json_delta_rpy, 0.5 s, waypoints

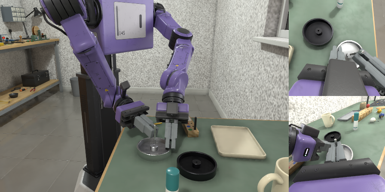R 476 -301 63, 95 -18 -25, -19 -98 0, 6. L 527 -281 26, 34 -59 -73, -87 -50 0, 5. Camera 827 -760 357, -60 73 -31, 77 63 -1

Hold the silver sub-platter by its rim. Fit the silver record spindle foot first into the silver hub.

{"right": {"position": {"x": -1.5, "y": -1.3, "z": -4.0}, "rotation": {"roll": 0.2, "pitch": 1.0, "yaw": 0.0}, "grip": 0.00}, "left": {"position": {"x": 0.8, "y": 0.3, "z": -2.0}, "rotation": {"roll": 0.0, "pitch": 0.2, "yaw": 0.0}, "grip": 0.00}}
